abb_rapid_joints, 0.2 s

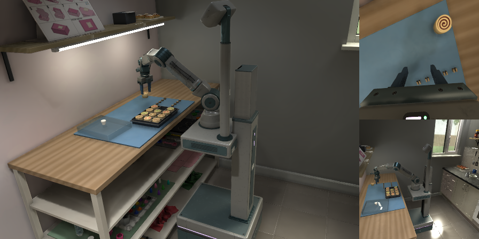R joints -13 46 -50 80 38 66 -24, 644 -166 103, 8 -3 -100, -28 -96 0, 60. Torso joints 487. Base. Camera -559 1552 781, 44 -80 -40, -89 -46 -6
MoveAbsJ [-13.3,46.1,-49.8,79.6,37.6,66.1,-24.2], vmax, fine, tool0;
g_MoveTo 59.5;
Set_torso [487.5];
Set_base [0.0,0.0,0.0];

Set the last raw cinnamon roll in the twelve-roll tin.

MoveAbsJ [-5.2,52.7,-49.0,66.1,40.2,71.2,-22.0], vmax, fine, tool0;
